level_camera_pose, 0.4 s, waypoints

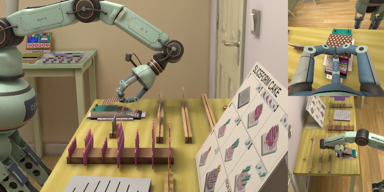R -94 393 1372, -77 60 -22, 19 55 81, 3, tips 0 -10 133, 9 3 133, -7 4 143. Base. Camera 463, -1 27 96, 100 2 0
R476598593423560478519555581003t500500500i500500500m500500500 B500500500

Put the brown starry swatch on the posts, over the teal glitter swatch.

R475599592421557478517556581000t500501500i499501500m507496496
